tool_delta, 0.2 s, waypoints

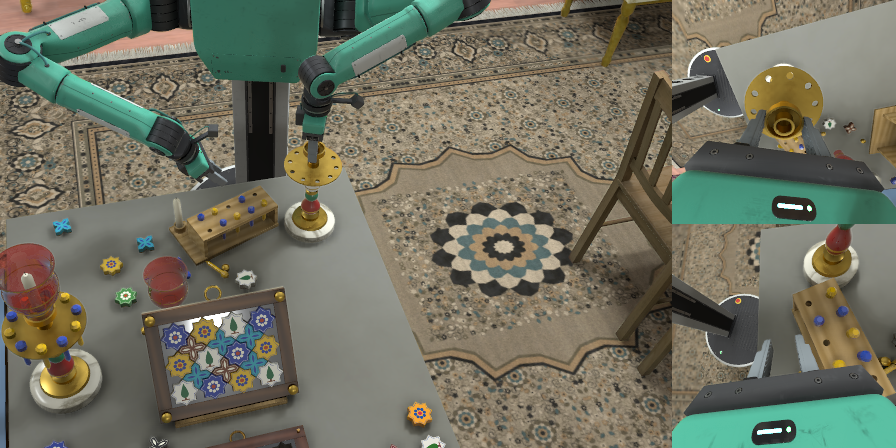R -199 1378 1356, 53 81 23, 41 -1 -91, 34. L 35 1227 1312, 1 100 -1, -12 -1 -99, 52. Base. Camera 2298, 5 75 66, 100 -7 0

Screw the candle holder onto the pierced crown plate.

R500500500 L500500506500500500493 B500500500
